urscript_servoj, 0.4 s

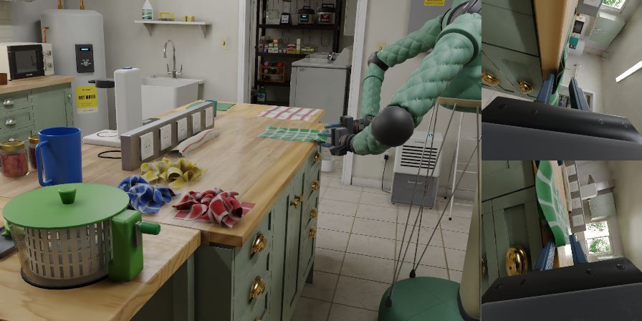R joints 61 48 -121 123 -59 -63 28, 582 -89 925, 85 52 -10, 8 5 100, 30. L joints 38 52 -93 122 -60 -47 17, 583 75 925, 84 -54 -10, 9 -6 99, 30. Torso joints 858. Base. Camera 304 2046 1400, 29 -91 -28, -95 -31 2
servoj([1.0728, 0.8428, -2.1122, 2.1387, -1.0250, -1.0947, 0.4962]) # right
rq_move(186) # right
servoj([0.6691, 0.9023, -1.6216, 2.1321, -1.0495, -0.8262, 0.3032]) # left
rq_move(186) # left
set_torso([0.858])
set_base([0.000, 0.000, 0.0000])

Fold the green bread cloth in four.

servoj([1.0689, 0.8445, -2.1135, 2.1427, -1.0275, -1.0983, 0.4936]) # right
servoj([0.6639, 0.9045, -1.6217, 2.1346, -1.0548, -0.8282, 0.3039]) # left
set_base([0.000, 0.000, -0.0004])
